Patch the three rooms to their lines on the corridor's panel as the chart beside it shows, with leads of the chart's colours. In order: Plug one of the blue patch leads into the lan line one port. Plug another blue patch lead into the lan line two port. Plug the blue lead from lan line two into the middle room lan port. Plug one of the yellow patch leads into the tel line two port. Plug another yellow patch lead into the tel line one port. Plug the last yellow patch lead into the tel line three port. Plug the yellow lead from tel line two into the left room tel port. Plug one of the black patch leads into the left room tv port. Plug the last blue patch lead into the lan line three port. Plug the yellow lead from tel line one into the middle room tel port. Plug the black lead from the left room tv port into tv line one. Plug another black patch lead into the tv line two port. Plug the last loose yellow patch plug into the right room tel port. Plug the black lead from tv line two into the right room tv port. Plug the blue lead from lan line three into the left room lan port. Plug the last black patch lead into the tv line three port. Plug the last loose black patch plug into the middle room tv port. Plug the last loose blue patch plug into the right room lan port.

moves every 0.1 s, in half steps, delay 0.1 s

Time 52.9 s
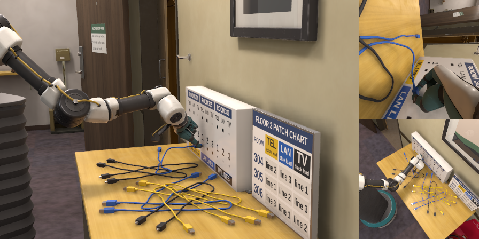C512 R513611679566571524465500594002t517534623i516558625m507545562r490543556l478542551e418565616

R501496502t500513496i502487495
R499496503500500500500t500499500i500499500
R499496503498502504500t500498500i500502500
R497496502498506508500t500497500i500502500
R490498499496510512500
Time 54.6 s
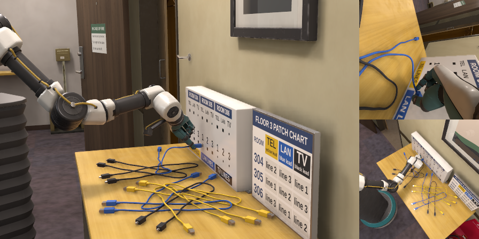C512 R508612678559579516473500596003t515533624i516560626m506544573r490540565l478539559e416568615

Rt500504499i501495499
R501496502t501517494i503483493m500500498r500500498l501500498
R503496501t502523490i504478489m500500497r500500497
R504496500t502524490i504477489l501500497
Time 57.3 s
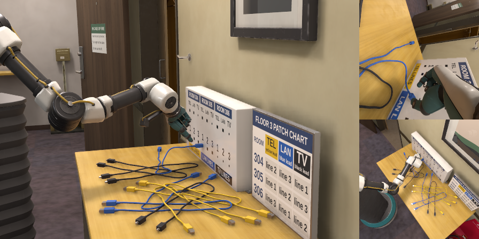C512 R505604676558580517472499596017t515525624i515570625m506544572r490541564l478539560e415567609

hold
Rm500500501
R491488496t500504500i500495500
R483476492
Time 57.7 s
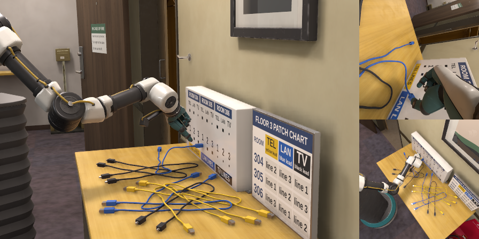C512 R505604676558580517472499596016t515525624i515569625m506544574r490541566l478539560e415567609

R478472488499506503500t500504500i500495500
R483476487500516507500t500504500i500494500
R487482487497526511500t500504500i500495500
R492484486497532514500t500504500i501494500
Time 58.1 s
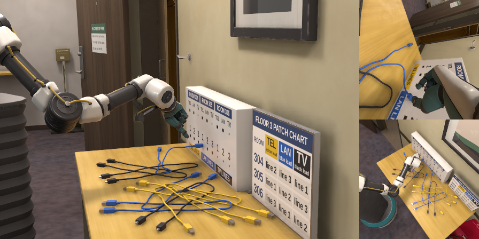C512 R502600674557581514477499597008t515530624i515563626m506544574r490541566l478539560e414567604

R492486486498532515500t500504500i501494500
R493486485501534516500t500504500i501494500
R495490484501534516500t500504500i501494500
R497492483501534516500t500504500i500495499
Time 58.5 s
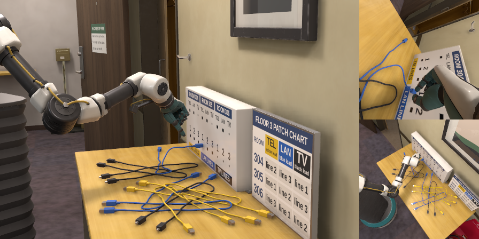C512 R500598670549587501500499600000t515535624i516555626m506544574r490541566l478539560e413567603

R497492483502534515500t500504500
R497492483502534515500t500504500
R498494482504534514500t500505500
R498496482504534514500t500504499i500497499
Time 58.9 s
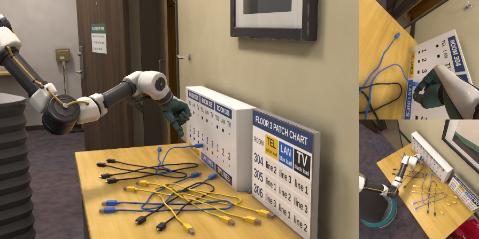C512 R500597666538592492524499597000t515539625i517551625m506544574r490541566l478539560e413568604

R500496481507534515500t500506498i501493498m500500497r500500497l501500497
R500498481507534515500t500504498i501494498
R500498481507534515500m500500497r500500497
R500498481508534514500m500500497r500501497l500501498
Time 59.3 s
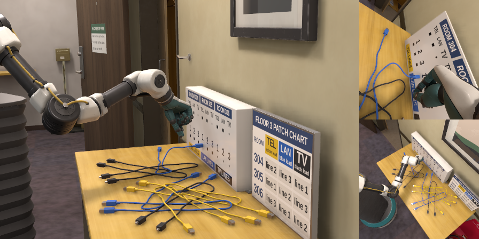C512 R499597662525596488547499588000t515540624i517551625m506544572r490541564l479539558e413568603

R500498481510534513500t501505499m500500497
R500500481509534511500
R500500481509532511500
R500500481512534512500i501496499l500500499
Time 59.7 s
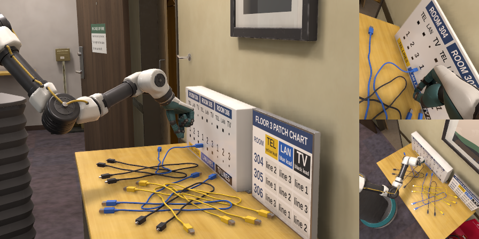C512 R500598658513599489567499574000t515540625i517551625m506544569r490541561l479540556e413567601

R502500480512534512500t500504498
R502500480512534509500
R501502478512534509500
R499502479514534508500
